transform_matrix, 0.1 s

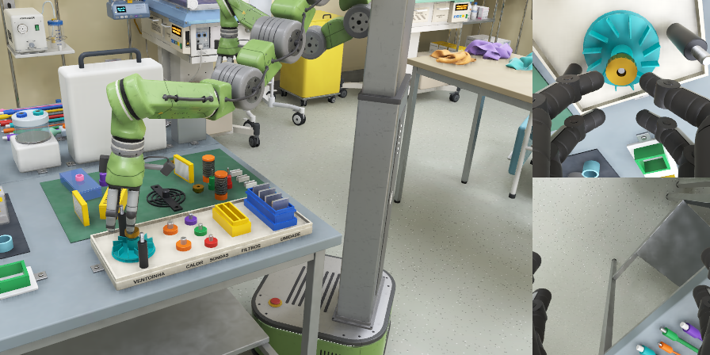R 443 -193 117, 0 0 -100, 1 100 0, 126, tips 18 -74 147, 18 74 147, -18 74 147, -18 -74 147. L 284 756 90, 12 7 -99, -45 89 0, 28, tips 18 22 147, 18 -22 146, -18 -22 147, -18 22 147. Base. Camera -283 1585 650, 28 -86 -43, -95 -32 3
right matrix: -1.000 0.008 -0.004 0.443 0.008 1.000 -0.001 -0.193 0.004 -0.001 -1.000 0.117; gripper: 0.126; thumb: 0.018 -0.074 0.147; index: 0.018 0.074 0.147; middle: -0.018 0.074 0.147; ring: -0.018 -0.074 0.147
left matrix: -0.886 -0.446 0.123 0.284 -0.441 0.895 0.066 0.756 -0.140 0.004 -0.990 0.090; gripper: 0.028; thumb: 0.018 0.022 0.147; index: 0.018 -0.022 0.146; middle: -0.018 -0.022 0.147; ring: -0.018 0.022 0.147
base: 0.000 0.000 0.000

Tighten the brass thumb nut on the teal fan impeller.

right matrix: -1.000 0.008 -0.003 0.443 0.008 1.000 0.000 -0.194 0.003 0.000 -1.000 0.117
left matrix: -0.562 -0.824 0.075 0.279 -0.815 0.567 0.116 0.762 -0.138 0.004 -0.990 0.089; ring: -0.018 0.021 0.146
